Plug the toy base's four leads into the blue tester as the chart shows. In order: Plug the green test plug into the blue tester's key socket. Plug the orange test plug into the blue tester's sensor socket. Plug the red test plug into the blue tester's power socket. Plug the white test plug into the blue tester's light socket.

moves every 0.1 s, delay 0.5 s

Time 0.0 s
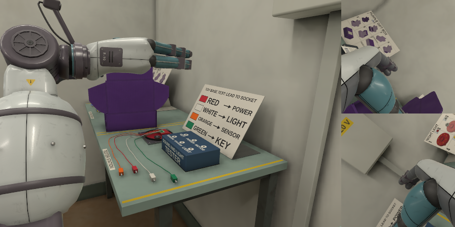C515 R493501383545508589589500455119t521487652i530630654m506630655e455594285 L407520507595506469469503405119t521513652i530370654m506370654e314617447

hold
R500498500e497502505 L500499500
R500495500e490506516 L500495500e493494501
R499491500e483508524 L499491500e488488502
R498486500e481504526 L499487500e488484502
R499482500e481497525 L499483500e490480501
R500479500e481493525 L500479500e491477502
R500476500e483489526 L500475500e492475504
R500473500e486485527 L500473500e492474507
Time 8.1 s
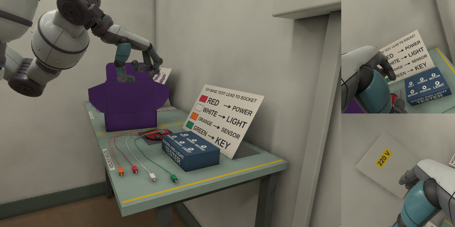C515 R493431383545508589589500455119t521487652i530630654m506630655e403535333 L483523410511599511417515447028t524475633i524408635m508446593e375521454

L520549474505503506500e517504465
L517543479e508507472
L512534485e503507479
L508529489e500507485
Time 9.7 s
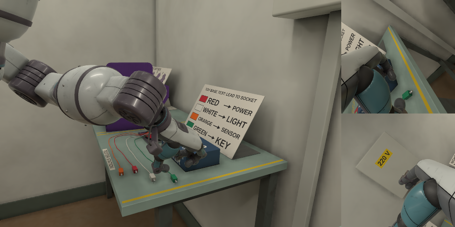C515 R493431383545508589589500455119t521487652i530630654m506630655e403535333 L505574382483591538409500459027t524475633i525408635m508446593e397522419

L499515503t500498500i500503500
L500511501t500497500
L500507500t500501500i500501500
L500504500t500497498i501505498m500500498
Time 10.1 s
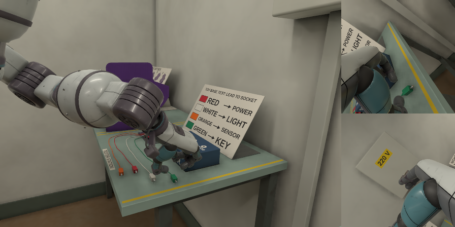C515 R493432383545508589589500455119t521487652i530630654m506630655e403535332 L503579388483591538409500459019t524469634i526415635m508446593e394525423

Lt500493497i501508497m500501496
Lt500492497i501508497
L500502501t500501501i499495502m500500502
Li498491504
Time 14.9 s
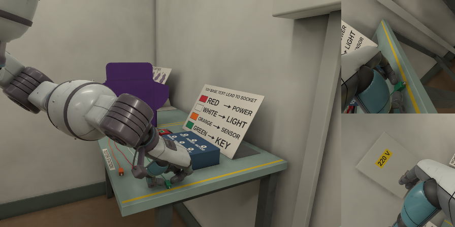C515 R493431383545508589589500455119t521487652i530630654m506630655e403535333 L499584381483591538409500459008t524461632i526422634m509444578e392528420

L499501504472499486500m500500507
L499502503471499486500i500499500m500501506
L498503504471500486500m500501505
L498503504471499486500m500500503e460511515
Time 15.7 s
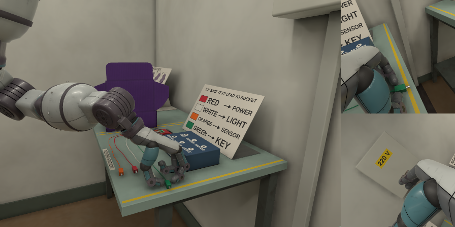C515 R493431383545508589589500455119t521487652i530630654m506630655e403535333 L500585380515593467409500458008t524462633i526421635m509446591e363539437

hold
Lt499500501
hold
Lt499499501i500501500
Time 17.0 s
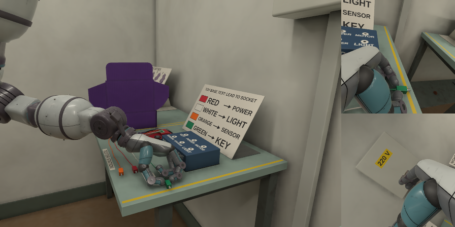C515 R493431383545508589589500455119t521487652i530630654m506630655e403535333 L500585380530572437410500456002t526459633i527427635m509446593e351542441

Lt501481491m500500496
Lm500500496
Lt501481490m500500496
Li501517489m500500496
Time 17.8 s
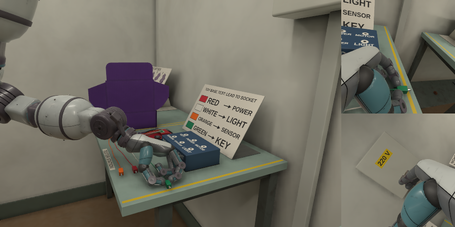C515 R493431383545508589589500455119t521487652i530630654m506630655e403535333 L500585380531572437410500456000t526457633i530430635m509446586e351542441

hold
hold
hold
Lt501483492i503516491m500499499
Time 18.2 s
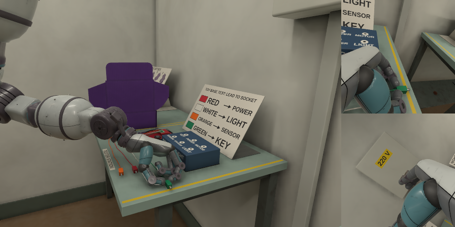C515 R493431383545508589589500455119t521487652i530630654m506630655e403535333 L500585380531571437410500456000t525458633i527430635m509446581e351542441

Lt500493497i501507497m500500499
Lt500501500i499500500m500501500
Li498499500m500501501
L500501500t500501500i499499500
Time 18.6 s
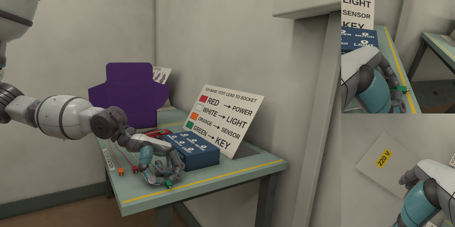C515 R493431383545508589589500455119t521487652i530630654m506630655e403535333 L500585380530572437410500456000t525458633i527430636m509445580e351542441

Lt500501500
Lt500503500i499498499
Lt500507500i499493499m500500503
Lt500511502i499488499m500500507
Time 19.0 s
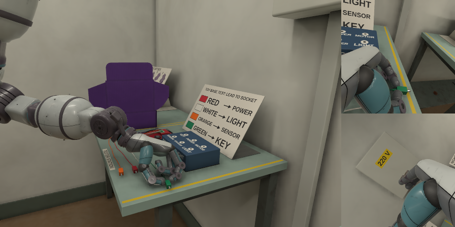C515 R493431383545508589589500455119t521487652i530630654m506630655e403535333 L500585380530572437410500456002t525459633i527429636m509445579e351542441

Lt499510502i499492500m500500507
Lt499507500m500500507
Li500501500m500500506
Lt498502499i500501500
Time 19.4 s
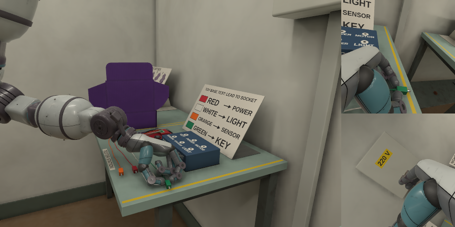C515 R493431383545508589589500455119t521487652i530630654m506630655e403535333 L500585380530572437410500456006t525462633i527425635m509445581e351542441

Lt499499500m500500503
Lt499496500
hold
Lt500498500i500501500
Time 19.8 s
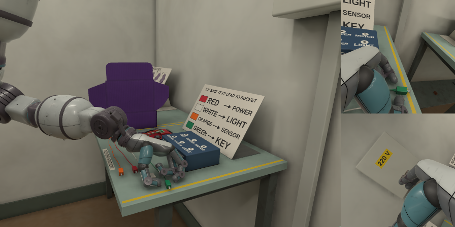C515 R493431383545508589589500455119t521487652i530630654m506630655e403535333 L500585380530572437410500456019t525471633i526417635m509446590e351542441

Lt500496499i501506498m500500499
L499495502t500498499i501503499
L498487504500499500500t499504501i499495500
L495483507500496499500t499508501i498487501m500500501
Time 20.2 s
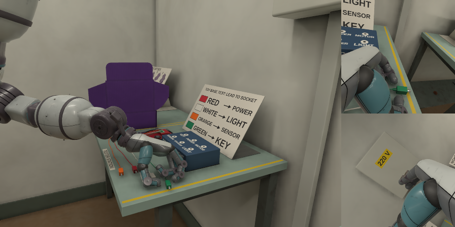C515 R493431383545508589589500455119t521487652i530630654m506630655e403535333 L500585379530572437410500456017t524469633i526418635m509446593e351542441

L491485510500495499500t499508501i498488501
L491494508500496500500t500505500
L496501506
L498505503500499500500
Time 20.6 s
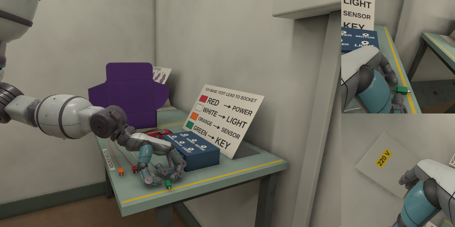C515 R493431383545508589589500455119t521487652i530630654m506630655e403535333 L500582380531572437410500456014t524467633i526420634m509446592e350542442

hold
hold
hold
L504501494500502500500i500501500
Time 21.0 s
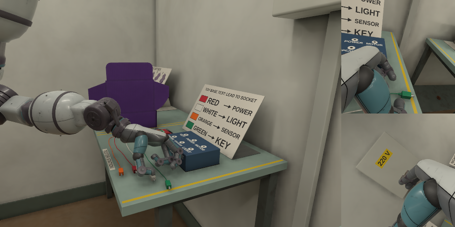C515 R493431383545508589589500455119t521487652i530630654m506630655e403535333 L497579384535572439413501451028t524475633i524408635m509446593e345544441

L508503488500505500500t500497500i501505500
L510506486500510501500t500496500
L509509487500512501500t500495500i501505500
L507509493500508500500t500496500i500505500
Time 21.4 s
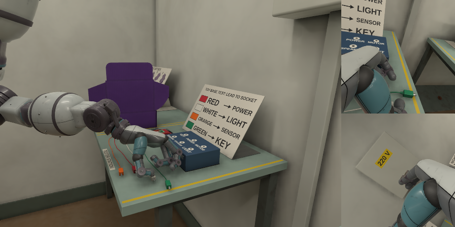C515 R493431383545508589589500455119t521487652i530630654m506630655e403535333 L497579384535571440413501450028t524476633i524408635m509446593e345544441

L503511497t500497500i500505500
L500509499t500497500i500505500
L500505499t500497500i501505500
L500504499t500497500i501505500
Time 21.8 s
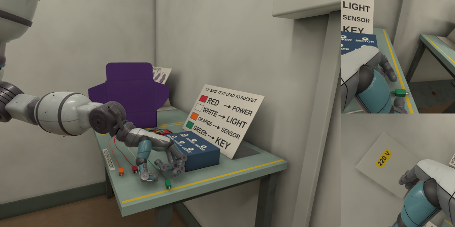C515 R493431383545508589589500455119t521487652i530630654m506630655e403535333 L500581378527572436408500462022t524472633i525413635m509446593e353540444

Lt500497500i501505500
L500503500t499496500i500505500
Lt499496500i500505500
Lt499496500i501505500
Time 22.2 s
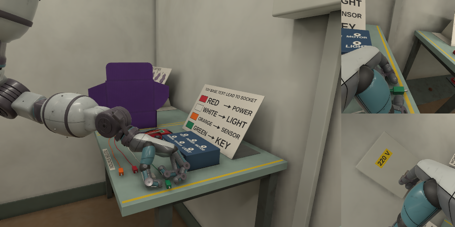C515 R493431383545508589589500455119t521487652i530630654m506630655e403535333 L501585378526572435407501464015t525468633i526420635m509446593e354539444

Lt499496500i501505500
Lt499496500i501505500
Lt498495500i500505500
Lt499499499i500501499
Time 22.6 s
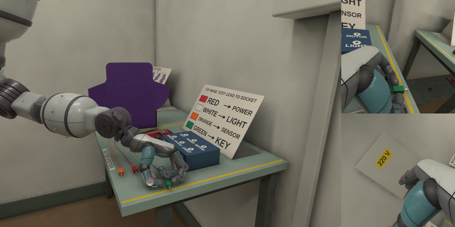C515 R493431383545508589589500455119t521487652i530630654m506630655e403535333 L501585378525572435407500464009t526465633i527426635m509446593e354539444

Lt499491497i501508496m500500498
Lt500484493i503514492m500501496
Lt501479490i504518489
Lm500500496
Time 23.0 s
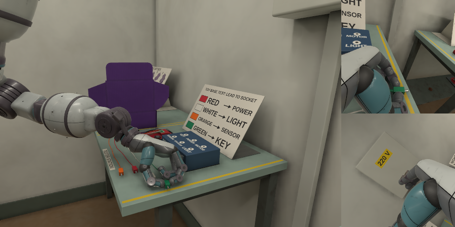C515 R493431383545508589589500455119t521487652i530630654m506630655e403535333 L501585378525572435407500464003t526462634i528431636m509446593e354539444

Lt501479490i504518488m500500496
Lm500500496
L500500500m500500496e502497504
L500490502e502495507
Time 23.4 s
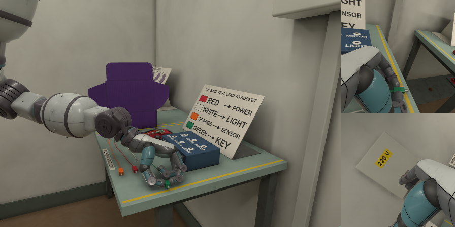C515 R493431383545508589589500455119t521487652i530630654m506630655e403535333 L501585378525572435407500464001t526461633i527433635m509446590e354539444

L502477505501501500500t501481491i504517490m500500496
L504466511509505499500t500485493i503514492m500500496
L505463516518509497500t499489495i502510494
L507465521525512496500t500487494i503512493m500499497
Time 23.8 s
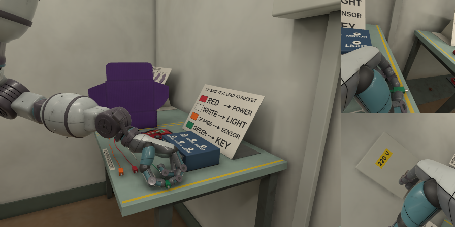C515 R493431383545508589589500455119t521487652i530630654m506630655e403535333 L501585378525572435407500464001t526460634i527432636m509446585e355539445

L509469526531514496500t501485493i503514492
L510472530533516496500t501484492i502516490m500498499
L510476533534516496500t502482491i502517489m500499500
L510479536534516496500t502480490i503519488e520462523
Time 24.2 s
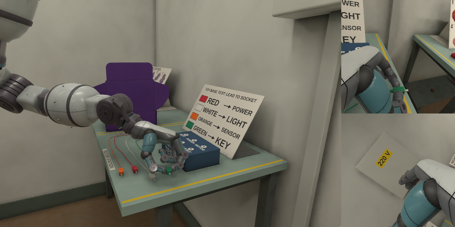C515 R493431383545508589589500455119t521487652i530630654m506630655e403535333 L502572382523579444405507471001t525460634i527432636m509446580e358532452

L511483537534516496500i504519488e517463521
L511487538533516495500e513468518
L510492537533515496500t502482491i503517489e509473514
L509497537533515496500t502485493i503515491e506478512
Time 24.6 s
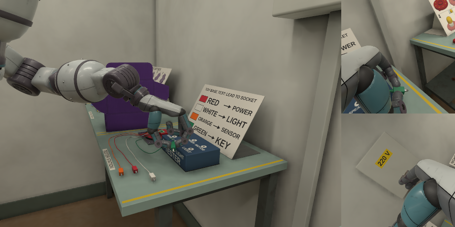C515 R493431383545508589589500455119t521487652i530630654m506630655e403535333 L506561397522596483402522500001t525460634i528432636m509444578e368517463

L510499536532515495500t502487494i503513492e503481510
L508506536527513496500t502485493i502515491
L508508534520509497500t502483491i501516489
L507513529510505499500t502483492i500515490
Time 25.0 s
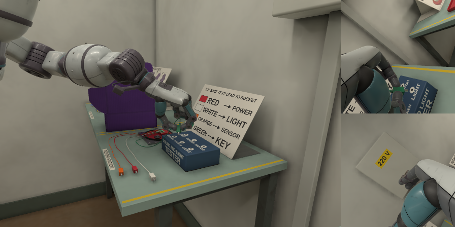C515 R493432383545508589589500455119t521487652i530630654m506630655e403535333 L511555415530592527408520535001t525460634i528432636m509444578e374503471

L506517523503501500500t501485493i501514491
L504516514t501489495i502510494m500500499
L501513505t500488495i502511494
L500507501t500490496i501510495
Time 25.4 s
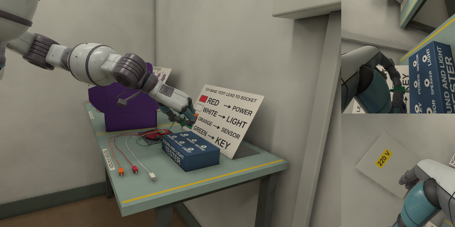C515 R493431383545508589589500455119t521487652i530630654m506630655e403535333 L516555432543572554418506557001t525460634i529433636m509444578e374497474

Lm500500501
hold
Lt501489495
L500500500500500499500
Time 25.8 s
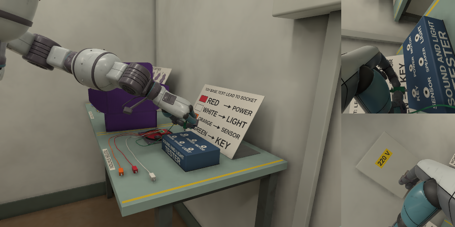C515 R493431383545508589589500455119t521487652i530630654m506630655e403535333 L518562439543571556419505558002t525460634i528432636m509444578e374498474

L500500501501500497500
L500501502501500494500
L499502503502501491500
L499502503502501490500t501488495i503511494
L500503503502500492500t501486494i503513493
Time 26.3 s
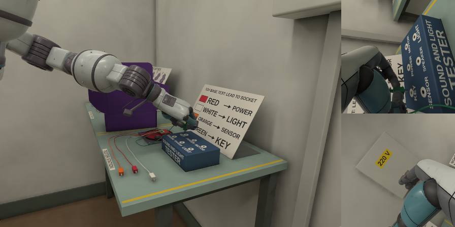C515 R493431383545508589589500455119t521487652i530630654m506630655e403535333 L518562439544571556419505558002t525460634i527432636m509444578e373499474

L501503502t501484493i502515491
L501502501501500498500t501485493
Lt501489495i497510494m500500499
hold
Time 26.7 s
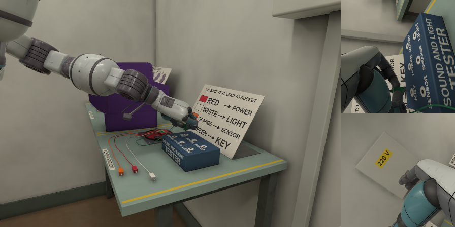C515 R493431383545508589589500455119t521487652i530630654m506630655e403535332 L518563440551565557420512558002t525460634i527432636m509444579e368505473

hold
hold
hold
hold
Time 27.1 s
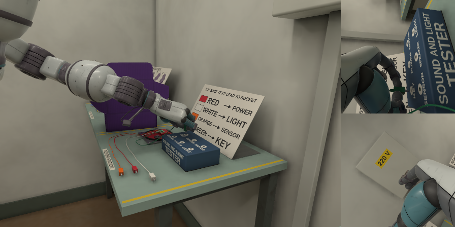C515 R493431383545508589589500455119t521487652i530630654m506630655e403535333 L518563441554561558420515559001t524460634i530433636m509444579e367508471

hold
L500501499500500499500
L500503499
R500500500 L499505500
L500505500
L500506500e501501500
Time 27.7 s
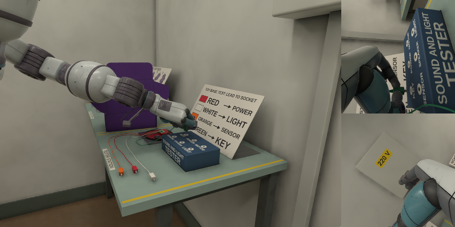C515 R493431383545508589589500455119t521487652i530630654m506630655e403535333 L518563441554561558420515559001t523460634i527432637m509444578e367508471

L500505500e501500500
L500504500t502488495i502512493m500500501
L500504500t503486494i503514492
L500505500t503484493i503516491
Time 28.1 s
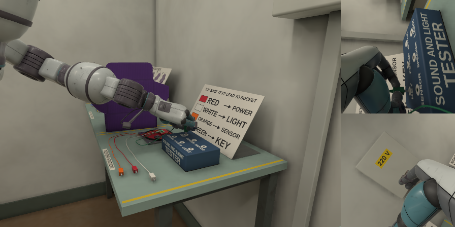C515 R493431383545508589589500455119t521487652i530630654m506630655e403535333 L518565441555561558421516558001t523460634i527432637m509444578e366509471

L500506500t503482492i504517490
L500507500t503481491i504519488
L500507500t504479490i504521487
L500507500
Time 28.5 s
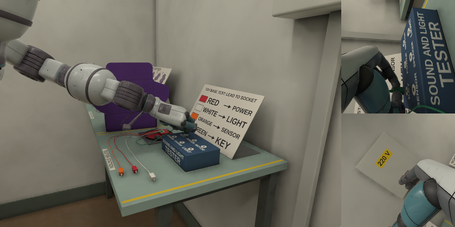C515 R493431383545508589589500455119t521487652i530630654m506630655e403535333 L518566441555560558421516559001t523460634i527432637m509444578e367509471

L500507500
L500508500
L500510500
L501511501
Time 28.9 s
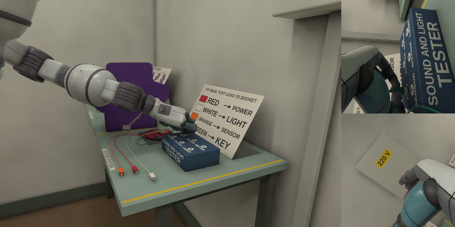C515 R493431383545508589589500455119t521487652i530630654m506630655e403535333 L518567440555561558421516559001t522459633i527432637m509444579e367510470

L501510501
L501509501500500500500
R503501501 L501502501
hold
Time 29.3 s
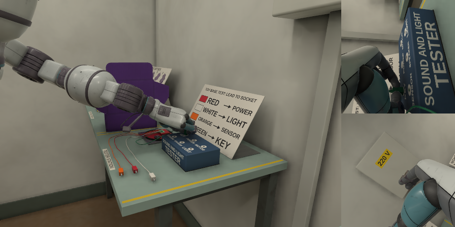C515 R492431383545508589589500455119t521487652i530630654m506630655e403535333 L518568440555561558421516558001t521459633i527432637m509444579e366511469

hold
hold
hold
hold
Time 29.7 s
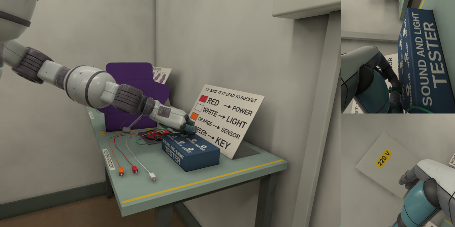C515 R492432383545508589589500455119t521487652i530630654m506630655e403535332 L518568440555561558421517558000t520459633i527432637m509444579e366511470

L501503500t506481491i504518487m500500501
L501504500t505490495i501507493m500501506
Lt504500499i499494497m500500507
Lt504503501i499489499m500502510
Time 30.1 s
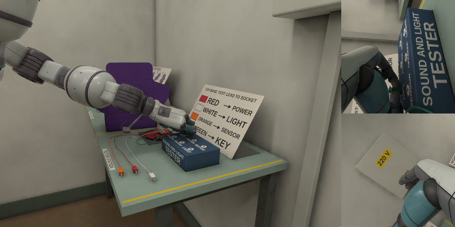C515 R493431383545508589589500455119t521487652i530630654m506630655e403535333 L518568440555561558421516558000t520459633i527432637m509444579e366511470

L501503499t504504502i499489500m500500505
Lt503504501i499494500m500499504
Li500499500m500500504
L499501499
L492496493t503506501i500497500
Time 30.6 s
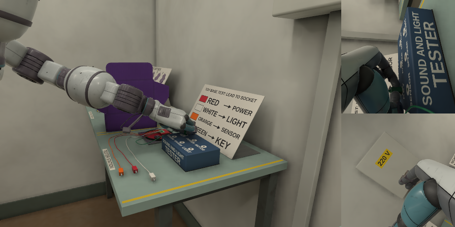C515 R493431383545508589589500455119t521487652i530630654m506630655e403535333 L518569441555561558420516558002t522459632i527429635m509445585e366511469

L484490485499500500500t503510501i499493500
L474484477497498500500t500511500i498490500
L467483472493496500500i499491500
L466486473483490499500t498503500e478511501
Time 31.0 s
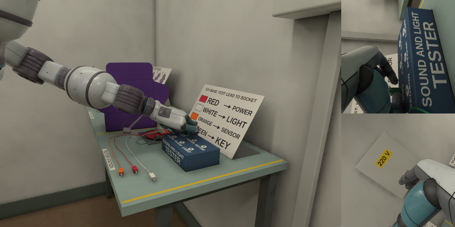C515 R493431383545508589589500455119t521487652i530630654m506630655e403535333 L518569440555560558421516559010t524463633i526421635m509445592e366511469

L468489476473484499500t499501500
L469492478468482499500
L468496478468481499500
L468498479468481498500e471527486
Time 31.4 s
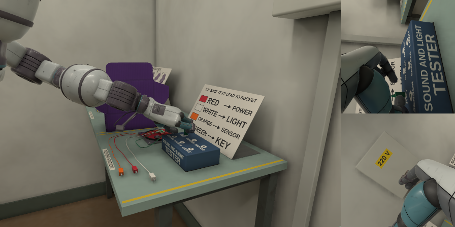C515 R493431383545508589589500455119t521487652i530630654m506630655e403535333 L510564433554563556420518557025t526474634i525412635m509446593e360512472

L468501480468481498500e469527484
L468504481468481499500e467528481
L468507482469481499500e465528478
L470510483469481498500
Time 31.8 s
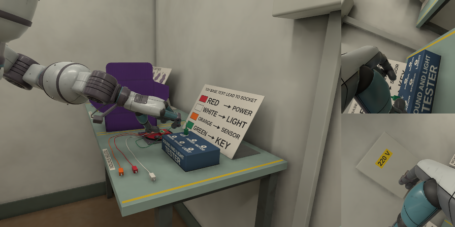C515 R493432383545508589589500455119t521487652i530630654m506630655e403535332 L495560421544581538411537526028t524475634i525408635m509446593e348521469

L471512484468481498500
L473515486468482499500
L476517488469482499500e462524467
L480519490472483499500e466521466
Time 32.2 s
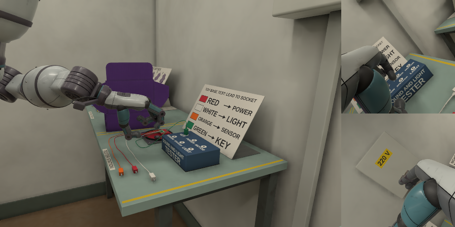C515 R493431383545508589589500455119t521487652i530630654m506630655e403535332 L481560411540592506410540480028t524475634i525408635m509446593e334533461

L484520492477486499500e470518467
L488522493485490499500e476513473
L490524494492494499500
L494521496496498499500
